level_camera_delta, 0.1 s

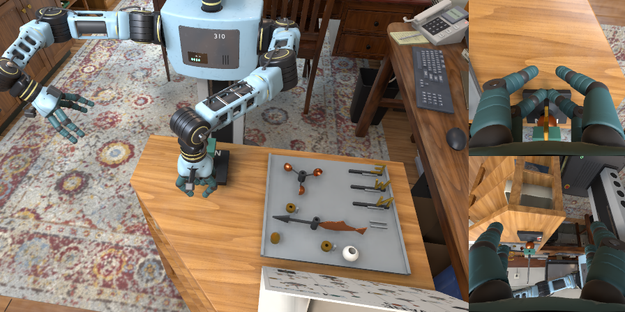R -447 666 719, 64 76 5, -8 0 100, 112, tips 19 -66 131, 19 66 131, -19 66 131, -19 -66 131. L -88 705 508, 1 100 1, -100 1 7, 22, tips 18 19 131, 19 -19 131, -19 -7 130, -19 7 130. Base. Camera 1584, 1 75 66, 100 -1 0

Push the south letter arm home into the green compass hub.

R500500500i500500500m500500500r500500500 L501499507500500500501t500500500i500500500m500502499r500498499 B500500500
